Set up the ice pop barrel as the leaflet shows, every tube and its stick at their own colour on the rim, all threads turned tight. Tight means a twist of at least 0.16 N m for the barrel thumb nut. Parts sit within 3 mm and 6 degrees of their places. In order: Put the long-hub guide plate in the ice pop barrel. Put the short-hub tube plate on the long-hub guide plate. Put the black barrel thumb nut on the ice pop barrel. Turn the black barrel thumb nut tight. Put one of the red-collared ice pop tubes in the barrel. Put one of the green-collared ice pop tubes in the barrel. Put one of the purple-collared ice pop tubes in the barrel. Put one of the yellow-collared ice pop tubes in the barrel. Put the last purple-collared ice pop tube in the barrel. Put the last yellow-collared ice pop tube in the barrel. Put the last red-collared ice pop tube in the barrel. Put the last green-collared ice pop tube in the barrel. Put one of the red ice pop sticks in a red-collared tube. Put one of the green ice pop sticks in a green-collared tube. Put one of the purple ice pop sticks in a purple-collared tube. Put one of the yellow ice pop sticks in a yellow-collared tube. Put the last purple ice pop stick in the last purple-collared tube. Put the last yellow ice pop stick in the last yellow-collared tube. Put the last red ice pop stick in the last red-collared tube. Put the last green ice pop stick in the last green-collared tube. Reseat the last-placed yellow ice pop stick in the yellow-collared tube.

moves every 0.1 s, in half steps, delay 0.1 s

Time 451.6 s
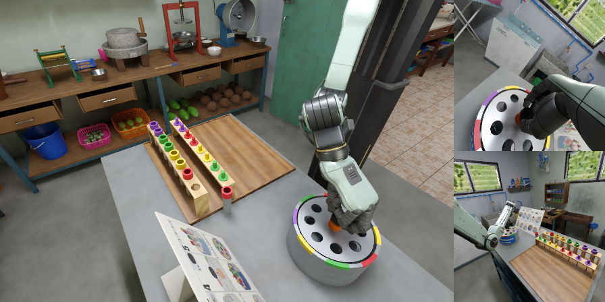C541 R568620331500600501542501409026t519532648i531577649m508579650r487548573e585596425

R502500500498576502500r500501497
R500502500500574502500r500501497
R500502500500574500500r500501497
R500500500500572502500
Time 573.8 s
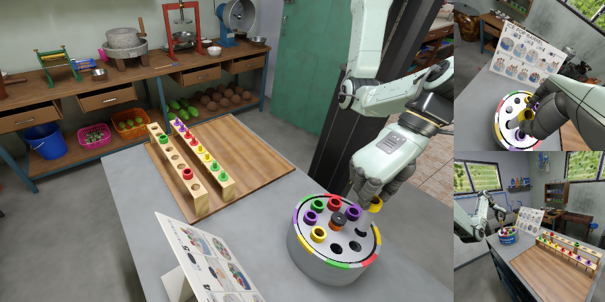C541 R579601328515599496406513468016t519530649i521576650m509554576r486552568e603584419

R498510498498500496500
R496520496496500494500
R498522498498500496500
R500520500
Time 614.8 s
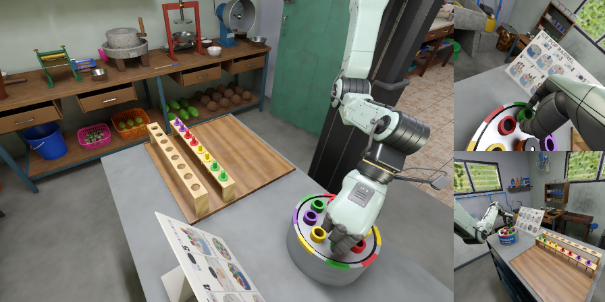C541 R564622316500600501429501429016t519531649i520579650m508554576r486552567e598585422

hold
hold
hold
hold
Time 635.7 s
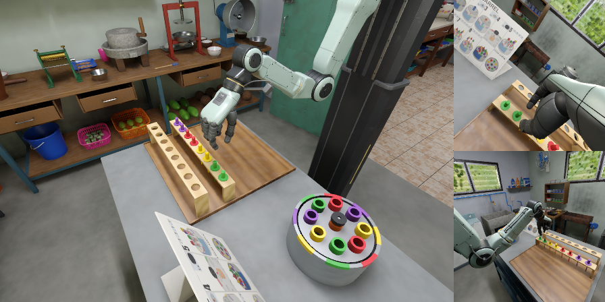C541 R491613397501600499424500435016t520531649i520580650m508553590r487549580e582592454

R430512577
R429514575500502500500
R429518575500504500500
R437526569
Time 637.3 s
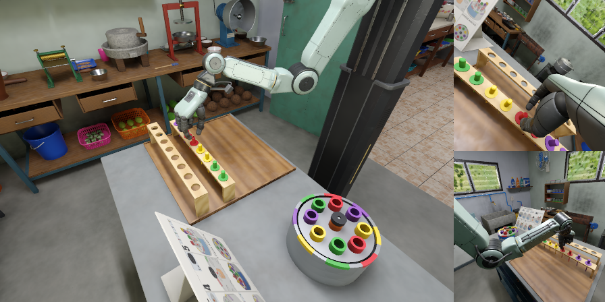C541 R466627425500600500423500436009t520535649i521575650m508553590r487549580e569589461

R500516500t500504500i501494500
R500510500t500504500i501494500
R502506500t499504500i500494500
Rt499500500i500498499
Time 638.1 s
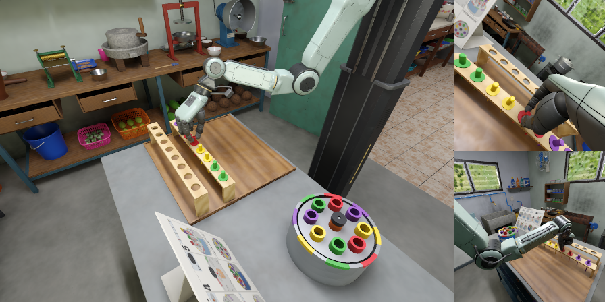C541 R466630425500600500423500436001t519540648i522568650m508553587r487549578e570589461

R500472500m500500496r500500497
R500442500m500500496r500500497
R500414500m500500496r500500497
R508400493m500500496r500501497
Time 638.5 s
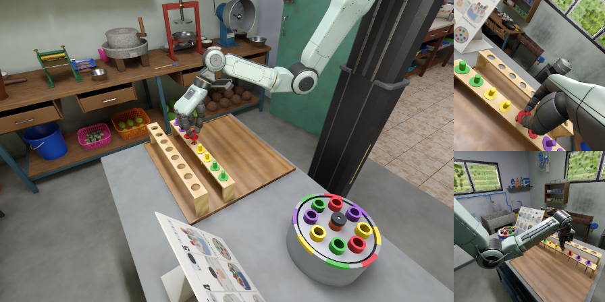C541 R467621425500600500423500436001t520540648i522567650m508553582r487549574e569588461

R519400485
R542424469m500500497r500501497
R567452451500498498500m500500497r500501497
R582476440500496498500
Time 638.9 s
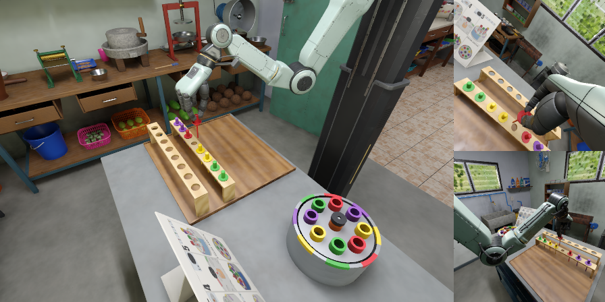C541 R473603420500600500423500436001t520540648i522567650m508553578r487550570e566587459

R587488435500496500500m500501498r500501498
R587494435500496500500
R588496437500496498500
R588496437500496498500
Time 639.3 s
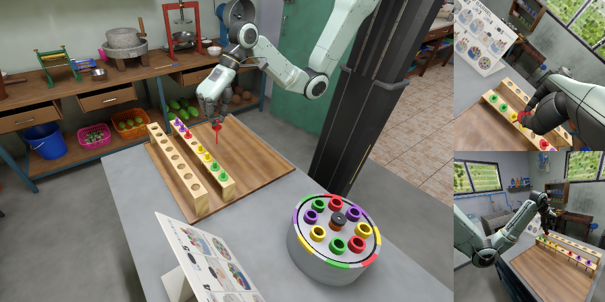C541 R492600406499600500425499434001t520540648i522567650m508554576r486551568e577591456

R586496437500496498500
R586496437500496498500
R588496437500496498500
R588496437500496498500
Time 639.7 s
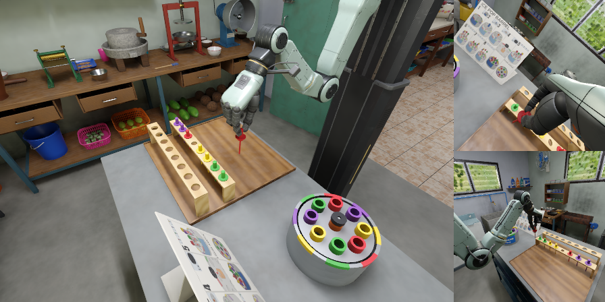C541 R511599391499600501427500432001t520540648i522567650m508554576r486551568e587593454

R586494437498496498500
R586494437498496498500
R586494439500496500500
R586496437500496500500
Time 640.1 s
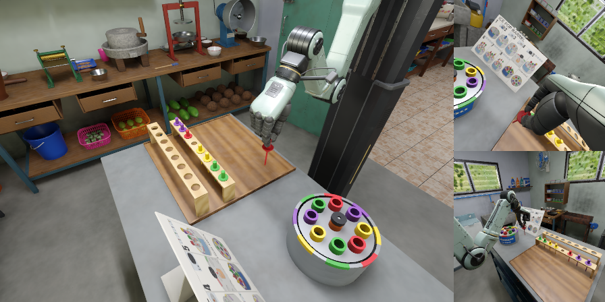C541 R531598377500600500428500430001t520540648i522567650m508554576r486551568e593594452

R588496437500496498500
R588496437500496498500
R586496437498496498500
R586494437498496498500
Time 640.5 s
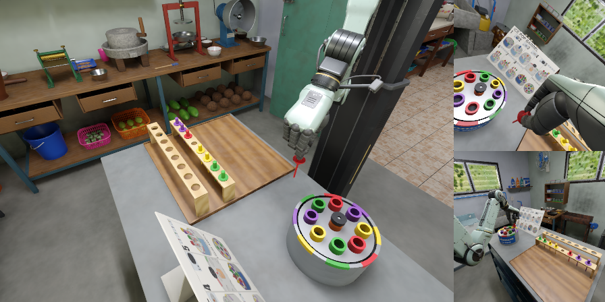C541 R550597363499600501430500428001t520540648i522567650m508554576r486551568e597594448

R586496439500496498500
R580500444500496498500
R570506449
R546512466500498500500
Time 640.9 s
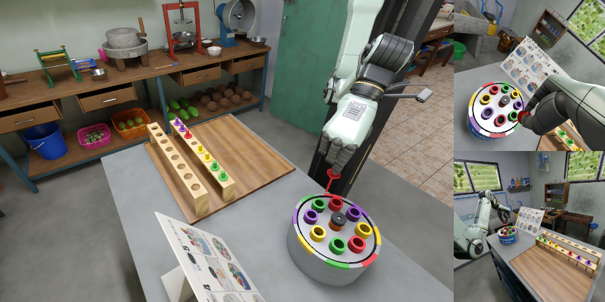C541 R568597349500600500432500427001t520540648i522567650m508554576r486551568e600593441

R519516485
R504512498498498498500
R500504502
hold
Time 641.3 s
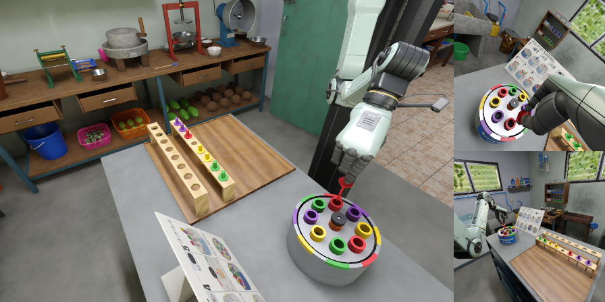C541 R573600346500600500433500426001t520540648i522567650m508554576r486551568e602592440

hold
hold
hold
hold
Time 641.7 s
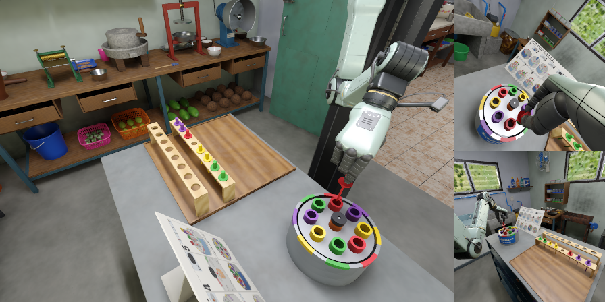C541 R573600346500600500433500426001t520540648i522567650m508554576r486551568e602592440

R498506496504500498500
R497518492508500497500
R500544494
R500564498
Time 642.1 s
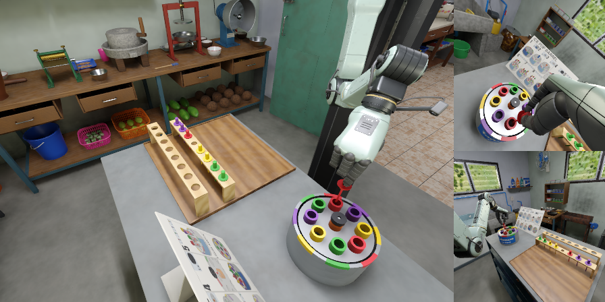C541 R572602345501600503433503426001t520540648i522567650m508554576r486551568e602592439

R500568502
R500558502
R500542502
R502528500
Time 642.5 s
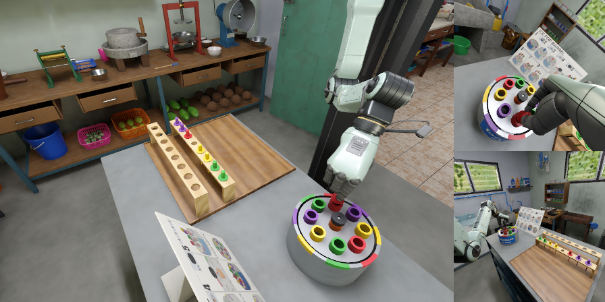C541 R572616345501600504433504426001t520540648i522567650m508554576r486551568e603594445

R502516500
hold
hold
R498502500500502500500t501505499i501496499
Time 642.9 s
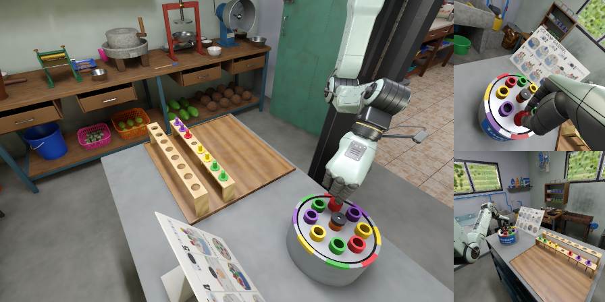C541 R573619345501600503433503426001t520540648i522567650m508554576r486551568e603594447

Rt500499500i500499500
R500502500500502500500i500501500
Rt500499500
Ri500501500
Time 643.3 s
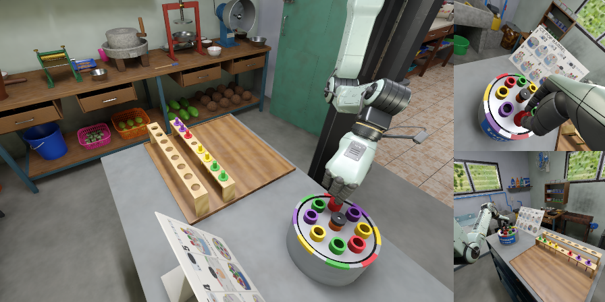C541 R573619345501600503432503427004t520538649i522568650m508554576r486551568e603594446

Rt500499500i499501500
Rt500495500i499506500m500500501r500500501
Rt500490500i498513499m500501504r500498506
R500494500t500493500i499511500m500498508r500497508
R500482500t500497500m500499505r500498508
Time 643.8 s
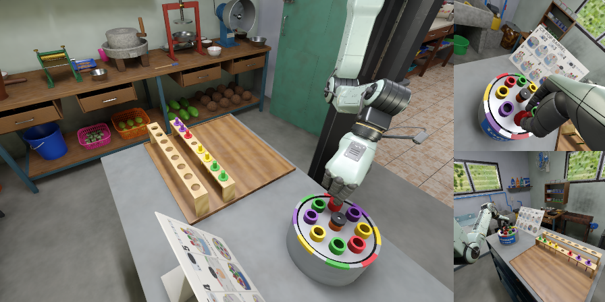C541 R572619345501600503432503427011t519534649i521574650m508554577r487550569e603594447

R496464500t500501500m500499507r500499506
R486442503m499500506r500500504
R471434510m499500506
R442454524
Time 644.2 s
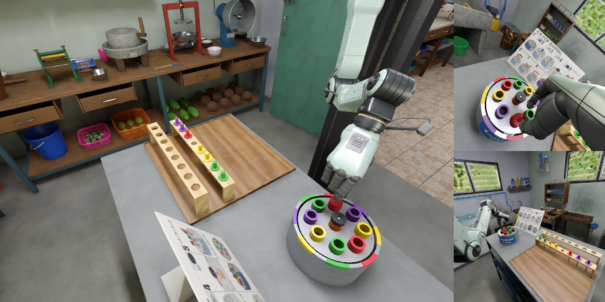C541 R571611345501600503432503427017t519531649i520581650m508553586r487548578e602593444

R416480536
R409498541500500500500
R409506541
R409510541498502502500
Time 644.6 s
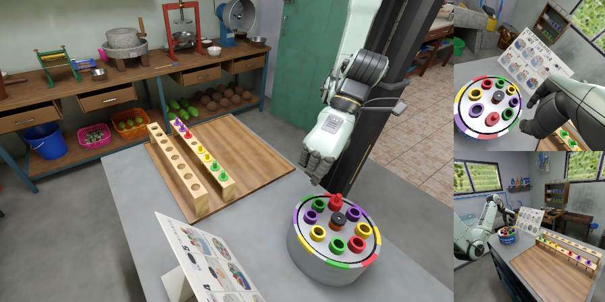C541 R555605353502600503432503427017t519531649i521581650m508553589r487548579e598593444

R409510539
R411512539
R411512539
R409512541498500502500
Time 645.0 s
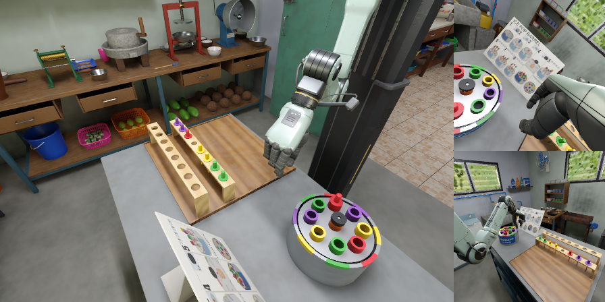C541 R535608362501600502432502427017t519531649i521581650m508553589r487548579e593593447

R409514541
R411516539498502502500
R413520539
R415526538
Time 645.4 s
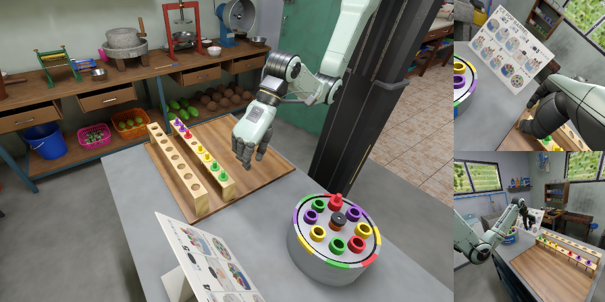C541 R515611371501600501431501427017t519531649i521581650m508553589r487548579e587592448

R420536534
R440546527498500502500
R461548517
R485536509
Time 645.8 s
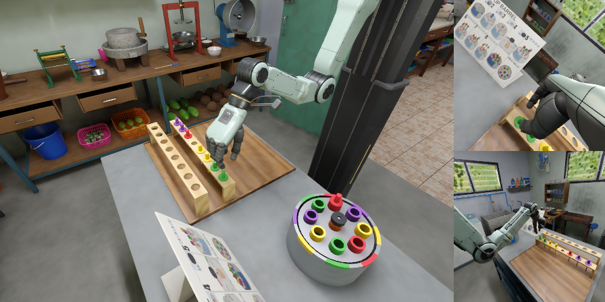C541 R498619379501600500431501427017t519531649i521581650m508553589r487548579e581591449

R498520502
R502510500
hold
hold
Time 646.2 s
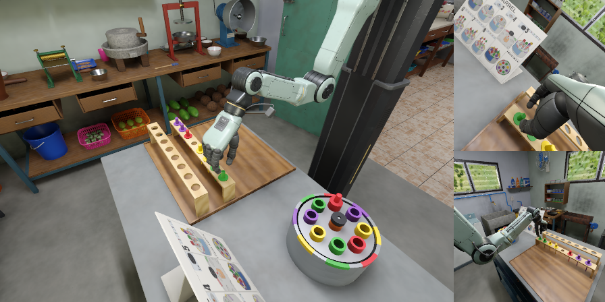C541 R495624380500600500431500427017t519531649i521581650m508553589r487548579e581591450

R500512500t500502500i500497500
R502526498t500505500i500495500
R502526498i500495500
R502520500t500504500i500494500
